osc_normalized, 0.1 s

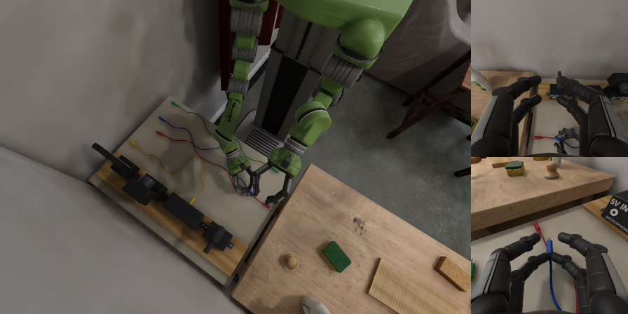R 539 143 54, 37 78 -51, 90 -43 0, 26, tips 18 -21 147, 18 21 146, -18 9 144, -18 -9 144. L 604 199 348, 87 0 -50, 0 -100 0, 26, tips 18 21 146, 18 -21 147, -18 -21 147, -18 21 147. Base. Camera 774 184 1007, -31 -17 -93, -56 83 4

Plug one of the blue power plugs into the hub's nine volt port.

[0.077, -0.071, 0.011, 0.001, 0.005, -0.176, 0.58, 0.000, 0.000, 0.000, 0.000, 0.000, 0.000, 0.000, 0.000, 0.000, 0.000, 0.000, 0.000, 0.000, 0.000, 0.000, 0.000, 0.000, 0.000, 0.59, 0.000, 0.000, 0.000, 0.000, 0.000, 0.000, 0.000, 0.000, 0.000, 0.000, 0.000, 0.000, 0.000, 0.000, 0.000]
